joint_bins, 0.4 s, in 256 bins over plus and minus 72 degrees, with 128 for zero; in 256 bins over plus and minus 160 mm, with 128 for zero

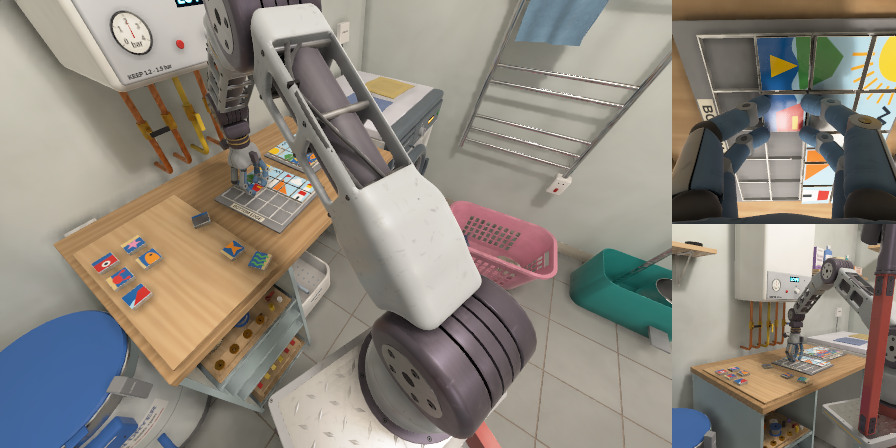R joints -4 50 80 -1 50 67, 958 44 835, 0 -1 -100, 46 -89 1, 28, tips 18 -20 146, 18 24 146, -18 24 147, -18 -23 146. Torso joints 376. Base. Camera 291 148 1345, 56 -35 -75, -53 -85 0

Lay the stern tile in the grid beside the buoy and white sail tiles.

128 128 128 128 128 128 69 128 115 131 128 143 133 128 144 133 128 113 133 128 128 128 128
